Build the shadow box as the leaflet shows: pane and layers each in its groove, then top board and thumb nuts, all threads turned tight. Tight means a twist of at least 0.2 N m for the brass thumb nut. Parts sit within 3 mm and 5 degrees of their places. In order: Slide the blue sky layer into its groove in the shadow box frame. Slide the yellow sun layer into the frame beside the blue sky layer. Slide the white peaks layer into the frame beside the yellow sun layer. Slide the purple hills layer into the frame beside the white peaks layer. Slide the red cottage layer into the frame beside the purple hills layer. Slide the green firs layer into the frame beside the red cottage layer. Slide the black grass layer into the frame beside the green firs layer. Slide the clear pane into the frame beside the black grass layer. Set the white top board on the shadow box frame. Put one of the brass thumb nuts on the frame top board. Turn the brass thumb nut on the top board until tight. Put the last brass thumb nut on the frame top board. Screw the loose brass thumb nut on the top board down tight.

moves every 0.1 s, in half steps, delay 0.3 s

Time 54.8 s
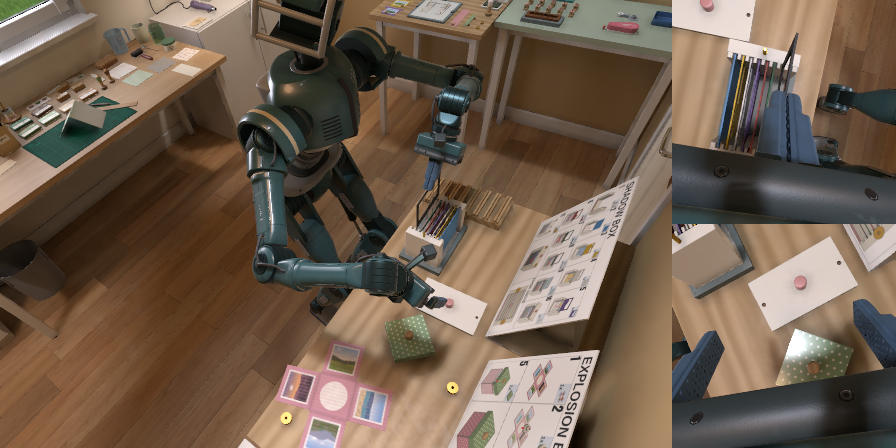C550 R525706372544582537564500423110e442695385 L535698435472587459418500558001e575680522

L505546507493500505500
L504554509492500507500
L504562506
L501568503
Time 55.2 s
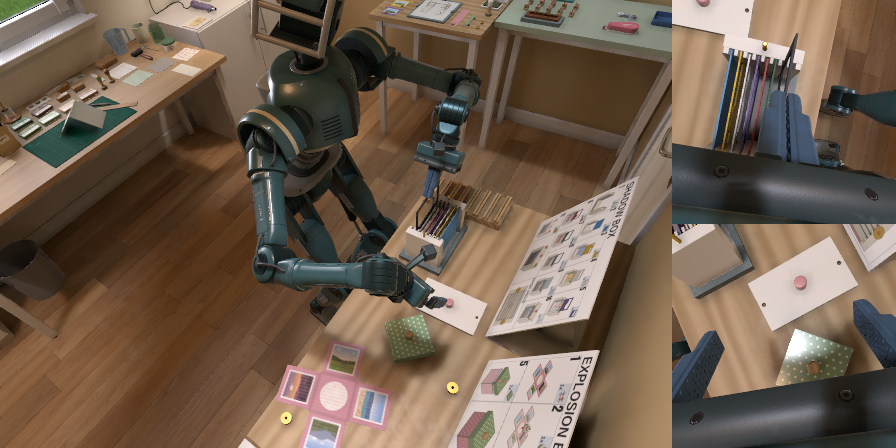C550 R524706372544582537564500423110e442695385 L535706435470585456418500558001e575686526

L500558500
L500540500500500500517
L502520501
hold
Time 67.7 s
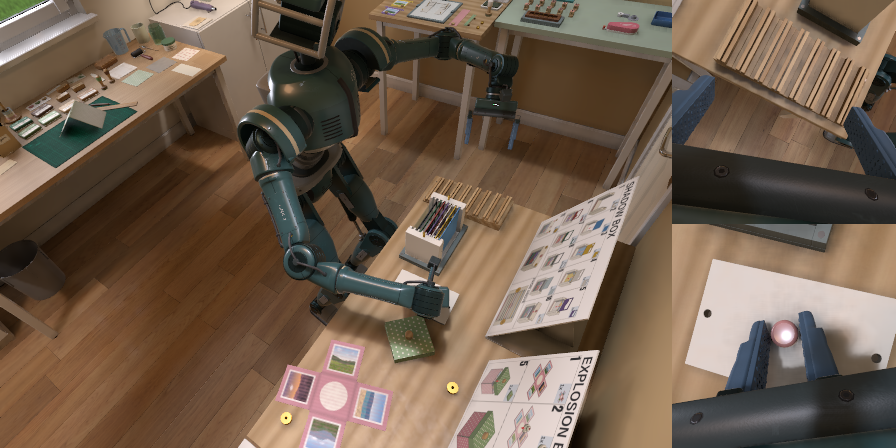C550 R529748391507582557599500488021e457703392 L587711486481582446406501534110e572681584

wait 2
R500476500
R500450500
R501428498
R501414498e495460479
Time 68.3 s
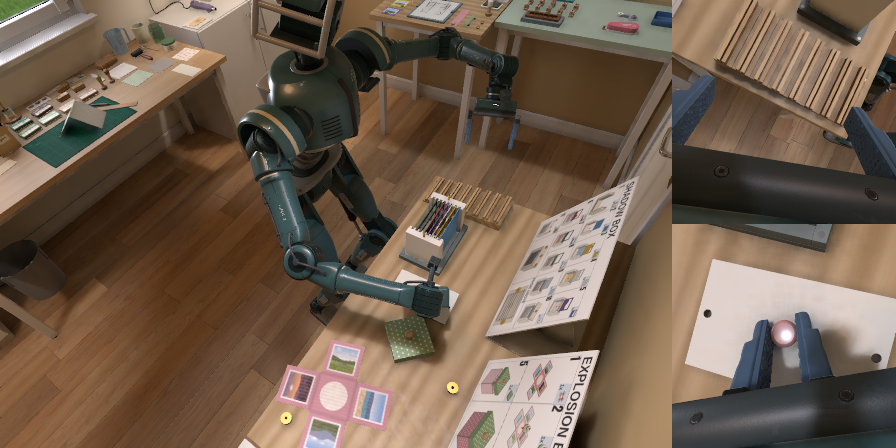C550 R529746391507582557599500488020e457703391 L587711485481582446406501534110e572681584

R501402498e494442472
R500394500500502500500e494436472
R504394506500508500500e494440477
R507408513500516500500
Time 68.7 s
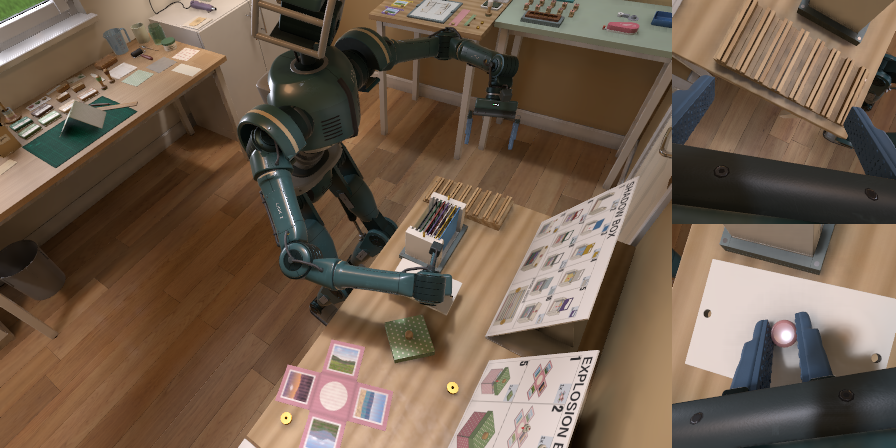C550 R529728391507582556599500488020e456694387 L587711485481582446406501534110e572681584

R508444520500528500500
R511478523503536499500
R512496524503538499500
R512502524500538500500
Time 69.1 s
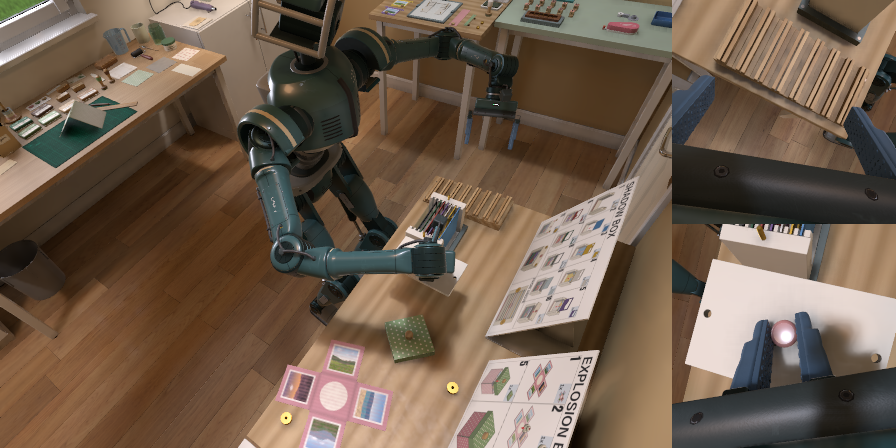C550 R530709394514583554597500475020e453685383 L587711486481582446406501534110e572681584

R510502525500538500500
R511502523501538498500
R511502523501538498500
R511502523500538500500
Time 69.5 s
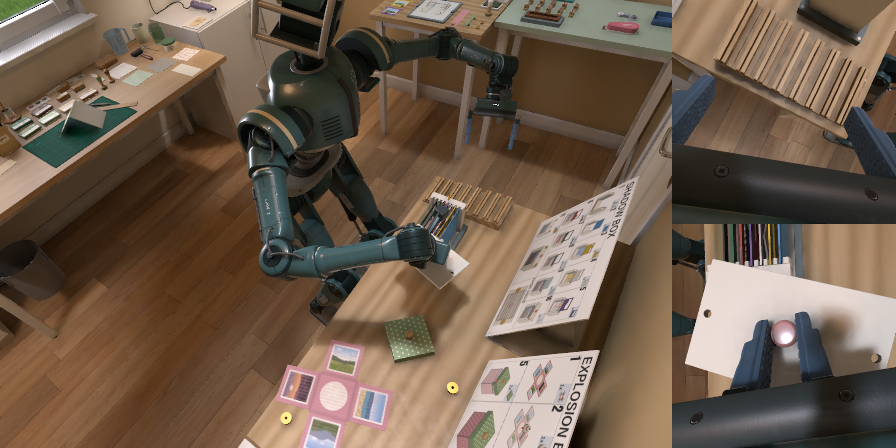C550 R533709399530582548586500448020e446687382 L587711486481582446406501534110e572681584

R511502523500538500500
R511500523500538500500
R509500522500536500500
R509502522500536500500
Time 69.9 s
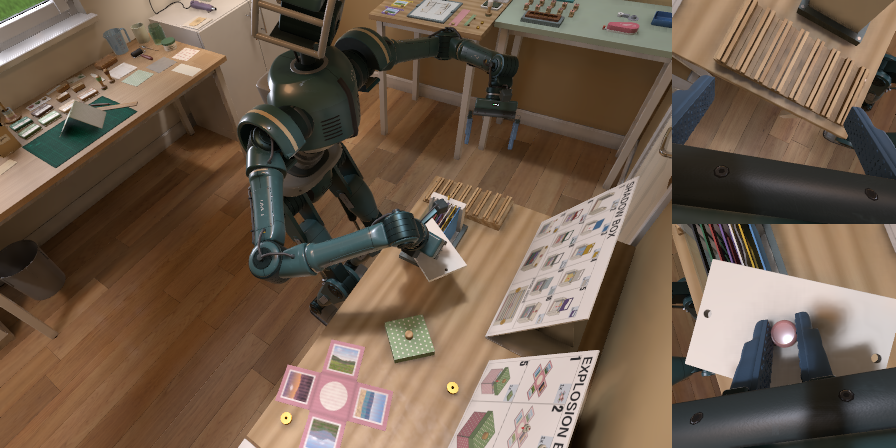C550 R536710404543582538567499426020e441689382 L587711486481582446406501534110e572681584

R510502521500538500500
R510500521500538500500
R507500521500538500500
R507500521501538498500
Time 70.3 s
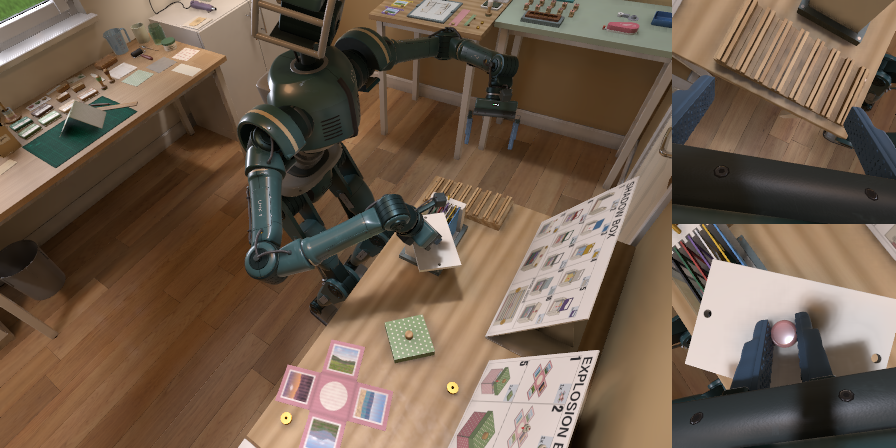C550 R538710409552582524543499410020e439689382 L587711486481582446406501534110e572681584

R507502521501538498500
R507502521500538500500
R507502521499538502500
R507500521500536500500
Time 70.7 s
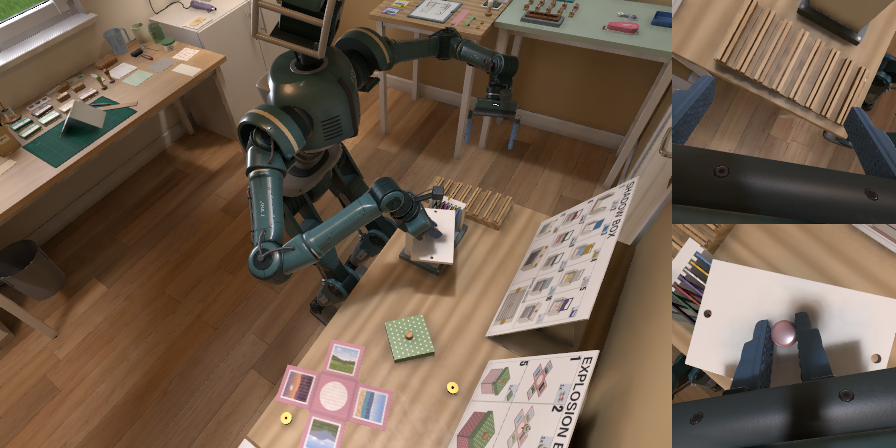C550 R540710413557581508516499401020e442690383 L587711486481582446406501534110e572681584

R504500518500530500500
R503500513500524500500
R501502507
hold
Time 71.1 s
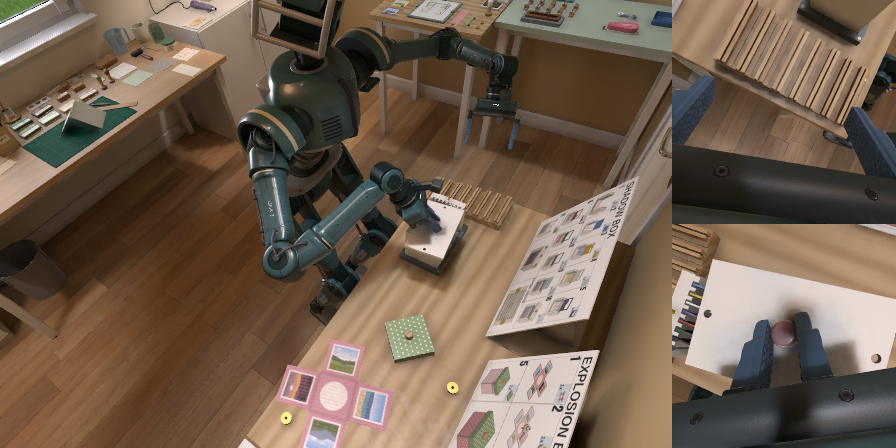C550 R541711418557582493489499401020e450692385 L587711486481582446406501534110e572681584

hold
hold
hold
R500500500500502500500
hold
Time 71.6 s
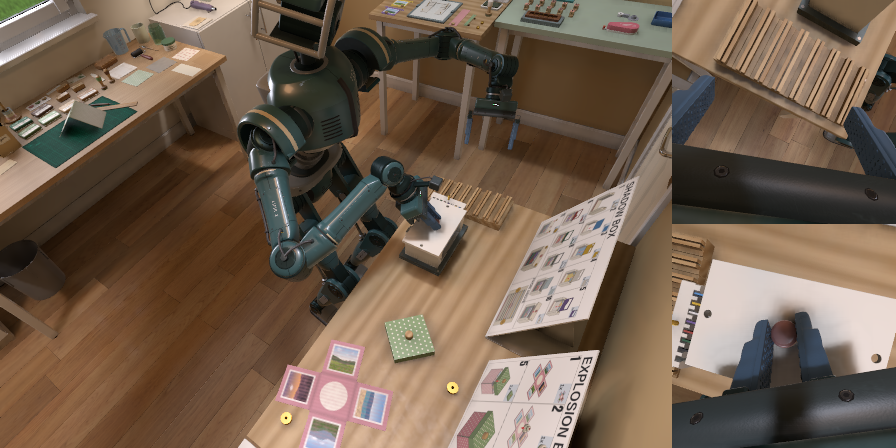C550 R541711419557582490484499401020e452693385 L587711486481582446406501534110e572681584

R500498500
hold
hold
R504502515
R508502533
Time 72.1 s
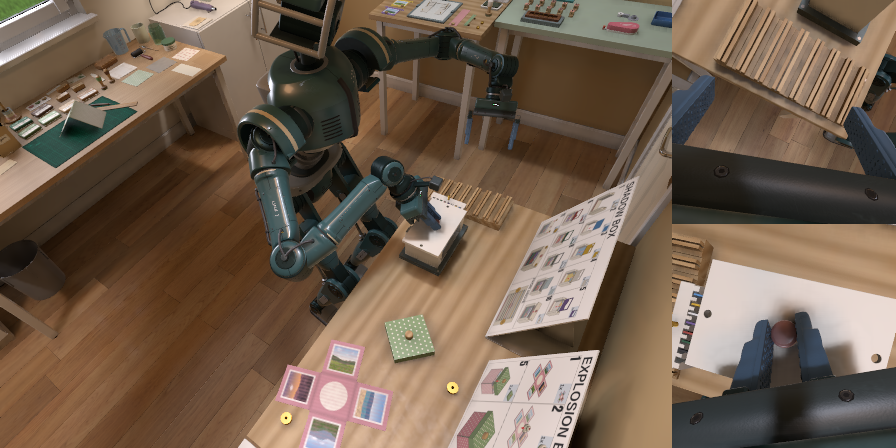C550 R541711419557582489483499401020e452693385 L587711486481582446406501534110e572681584

R512502547
R513502549503500499500
R512502547
R511502537
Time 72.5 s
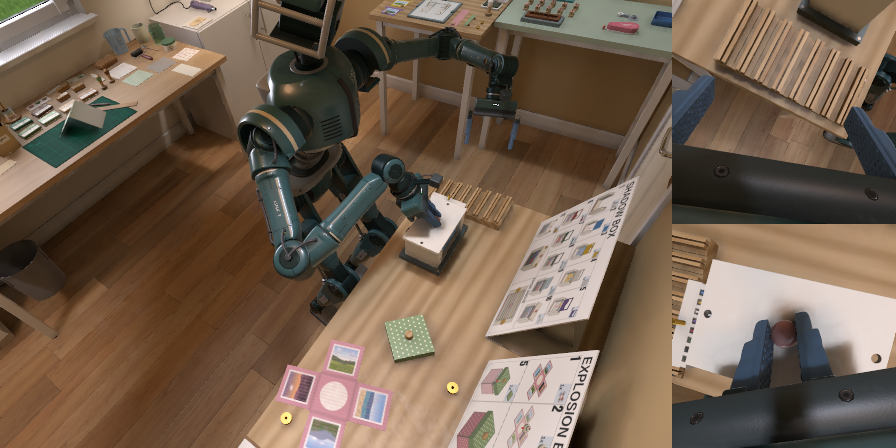C550 R542711423557582489483499401020e457694387 L587711486481582446406501534110e572681584

R505500521500498500500
hold
R499500502
R500500500
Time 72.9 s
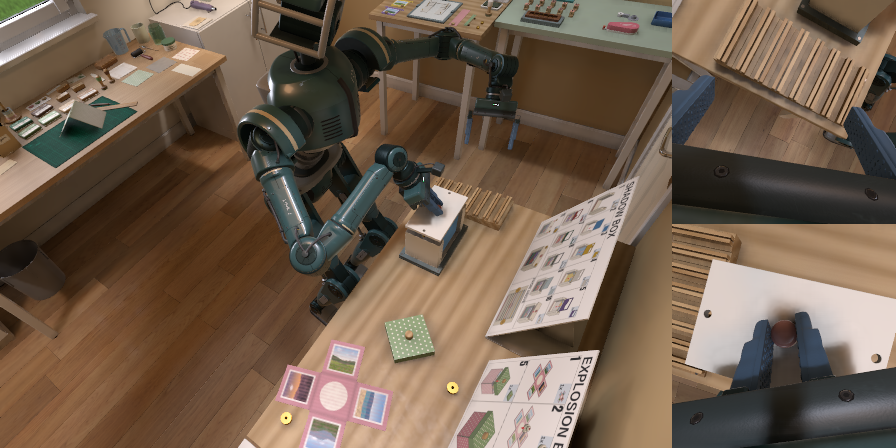C550 R545712432557581491483500401020e463696390 L587711486481582446406501534110e572681584

hold
hold
R500506500
R500510500
R500512500
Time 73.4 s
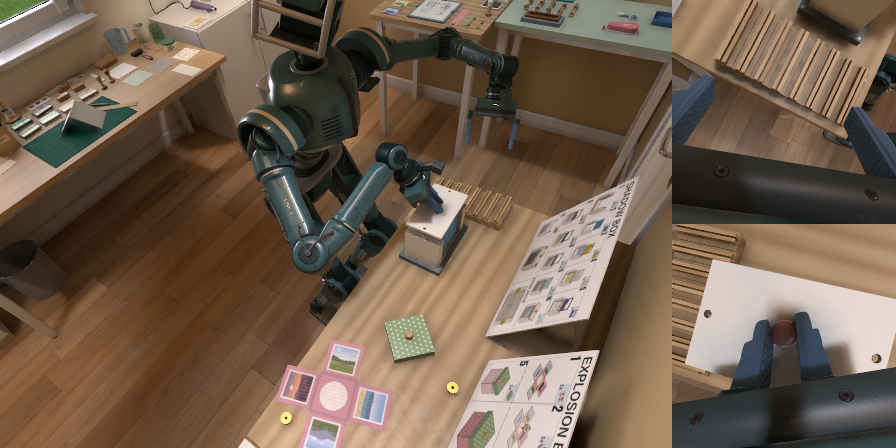C550 R545712433557581491484500401020e463696390 L587711486481582446406501534110e572681584

R498512499
R498516499
R499518502
R500518500
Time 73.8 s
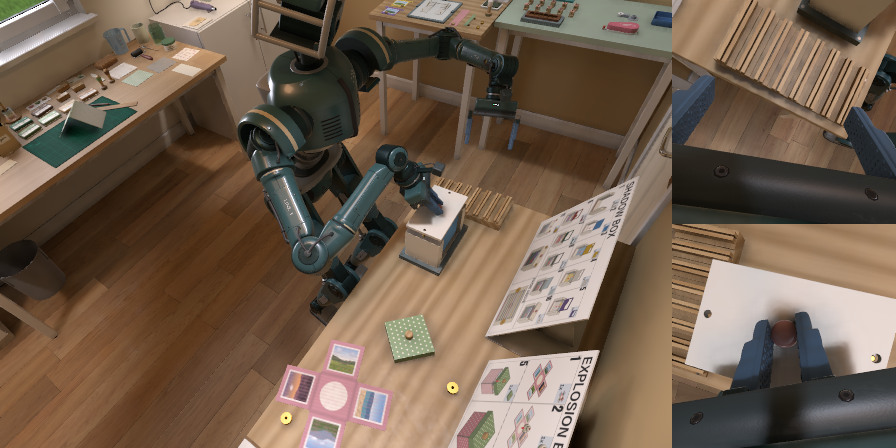C550 R545714433557581491484500401020e462697390 L587711486481582446406501534110e572681584

R500514500
R500508500
hold
hold
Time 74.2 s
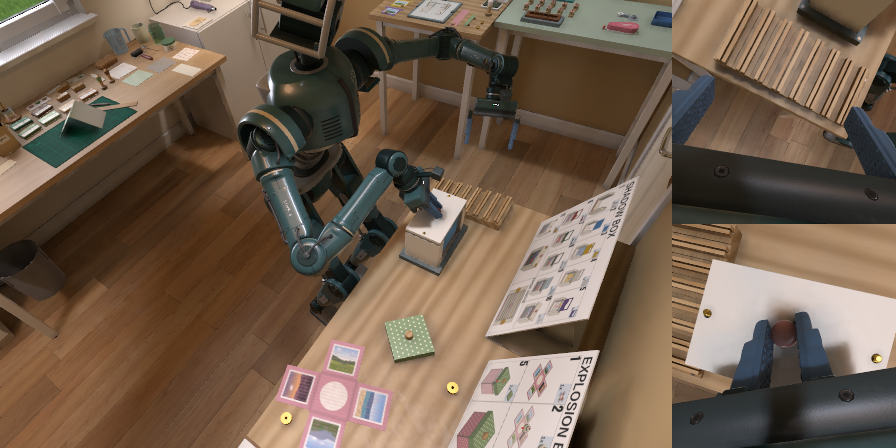C550 R545718433557582491484500401020e461699390 L587711486481582446406501534110e572681584

R500502500500500500520
hold
hold
hold
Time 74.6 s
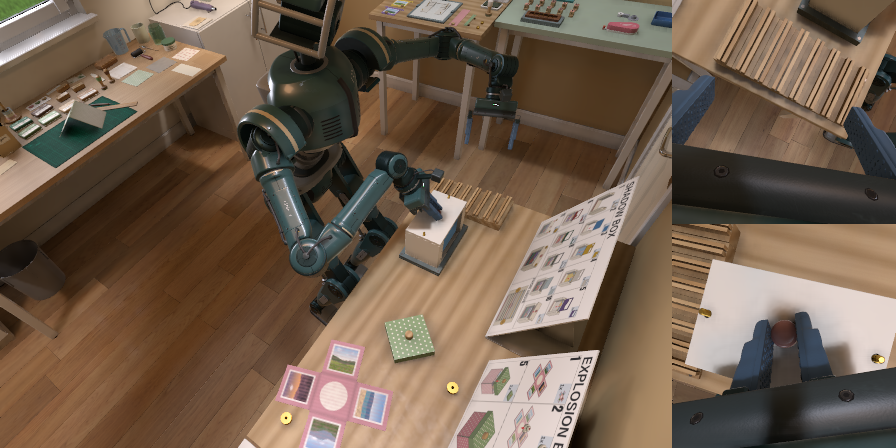C550 R545718433557581491484500401023e461699391 L587711486481582446406501534110e572681584

hold
hold
R497476496500506500500
R490456488500510500505
R470458462498518499500
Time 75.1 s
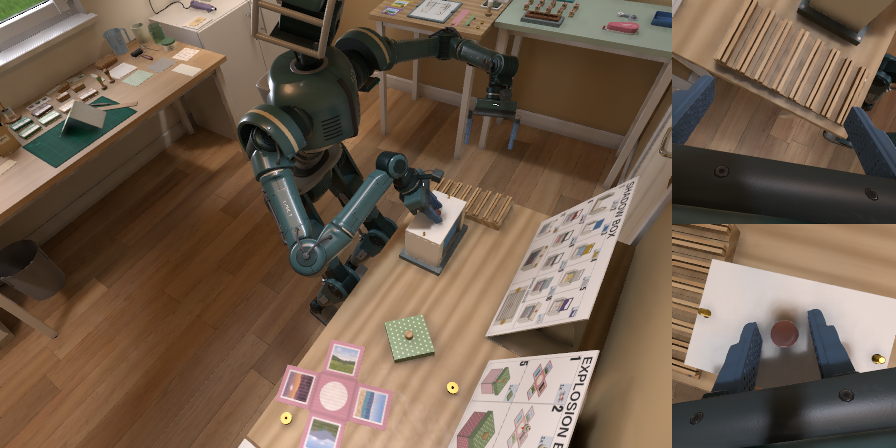C550 R545719433557581491484500401040e461699391 L587711486481582446406501534110e572681584

R446474435498524499500
R433488419500526500500
R431496416500526500500
R431500416500526500500
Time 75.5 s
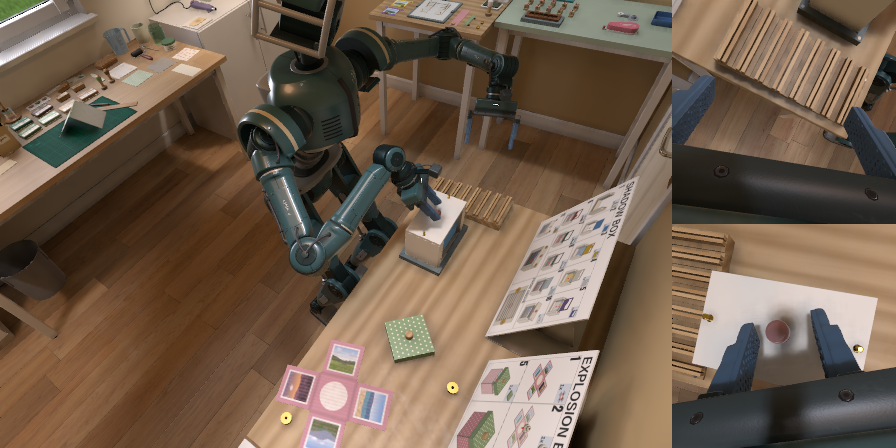C550 R540711427556581484474500404045e456695387 L587711486481582446406501534110e572681584

R431502416500526500500
R431500416498524499500e394458489
R430500417498524499500
R428500417500526500500
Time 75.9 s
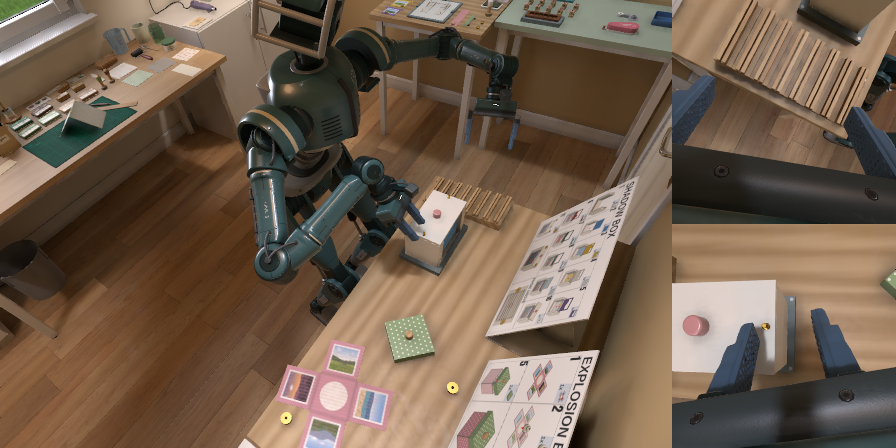C550 R524710409553581474455500411045e435691383 L587711486481582446406501534110e572681584

R427500414500526500500
R429500415498526499500
R428500417498526499500
R428500417500526500500
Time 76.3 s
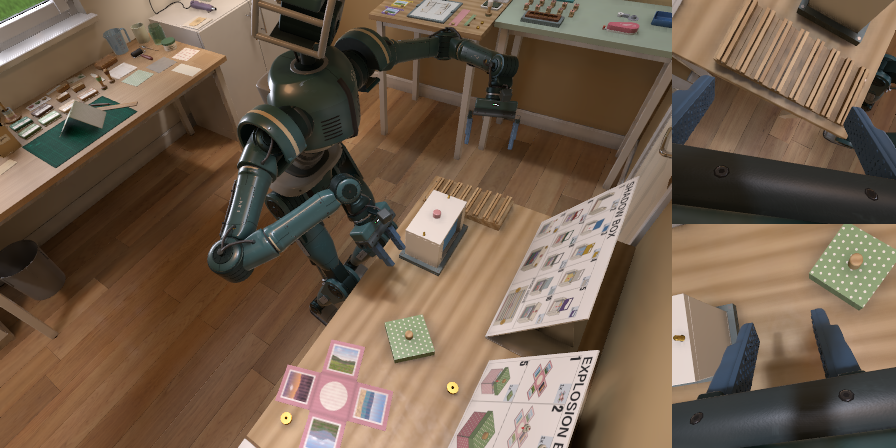C550 R509710391547580464439500421045e411679384 L587711486481582446406501534110e572682584

R426500416500526500500
R426500416498524499500
R427500418497524501500
R427500418500526500500
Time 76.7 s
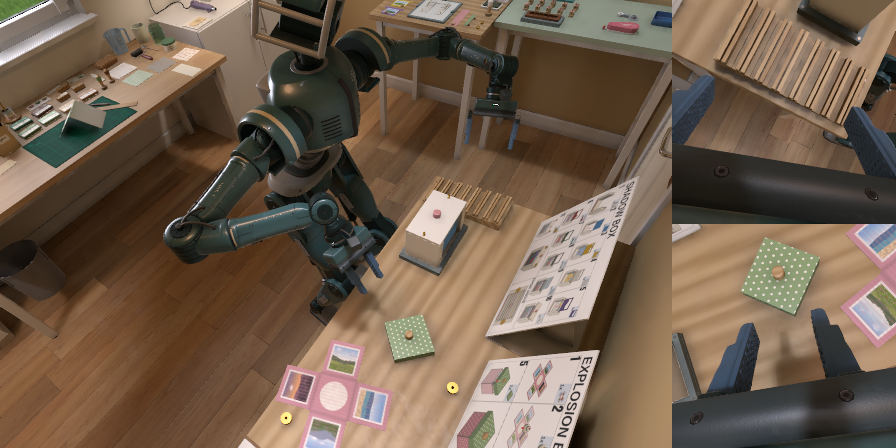C550 R493710372540580455425500434045e394664391 L587711486481582446406501534110e572682584

R428500417500526500500
R426500416498526499500
R425500417498526499500
R426500420500526500500e489492512
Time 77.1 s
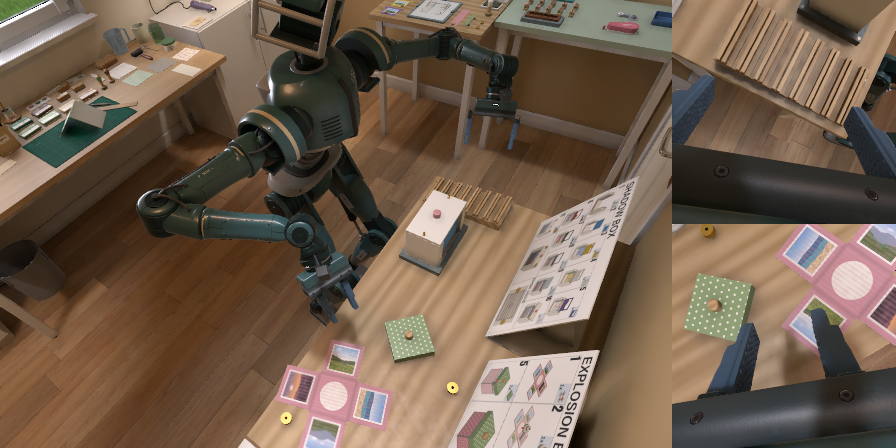C550 R476710354531580448414500449045e387652399 L587711486481582446406501534110e572682584

R426504420499526502500
R428516421497528501500
R432534426497530501500
R442556437498532499500
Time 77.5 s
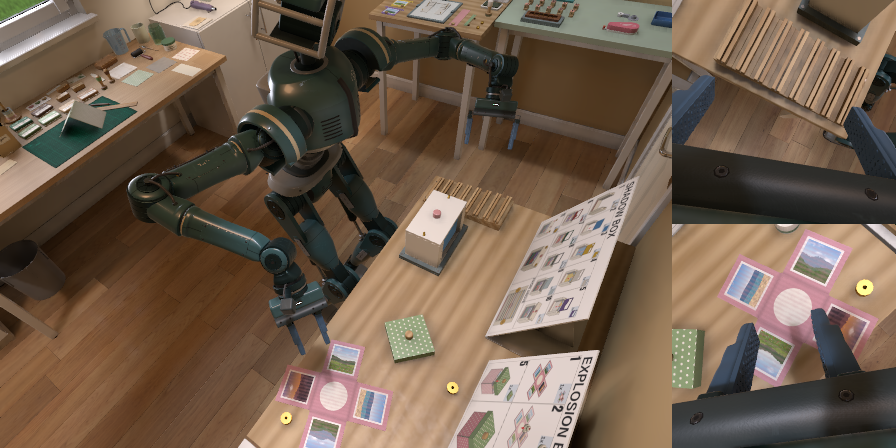C550 R460710336521579443406501467045e384649402 L587711486481582446406501534110e572681584

R451578451498534499500
R463592466497532501500
R476596477499530502500
R485582486499524502500
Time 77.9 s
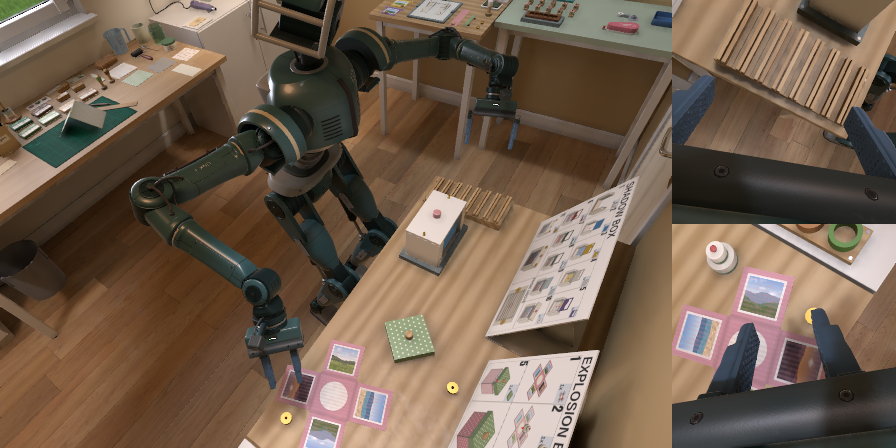C550 R445719321507579439401501490045e387653398 L587711486481582446406501534110e572681584

R488560492497518501500
R495530497
R500508500500502500500
R500500500
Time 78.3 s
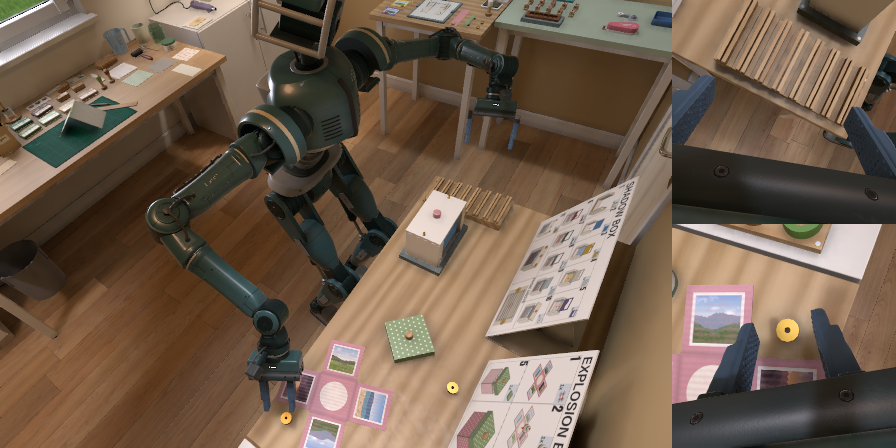C550 R440738316494578438401500510045e392663393 L587711485481582447406501534110e572681584

hold
hold
R506514496500500500495
R509528491
